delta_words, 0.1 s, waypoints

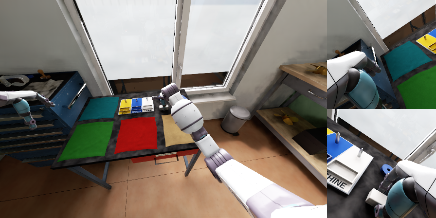R 2 599 627, 0 100 0, -13 0 99, 25, tips 21 34 153, 30 79 155, 6 80 154. L -593 394 357, 0 100 0, 17 0 -99, 119, tips 21 13 152, 30 -130 154, 6 -130 154. Base. Head -10 45. Camera 1425, 0 71 71, 100 0 0

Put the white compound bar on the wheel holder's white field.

R up 4 ccw 1 close 14t501513497i500490497m500497499 L right 0 tipaway 0 B500500500 E501500
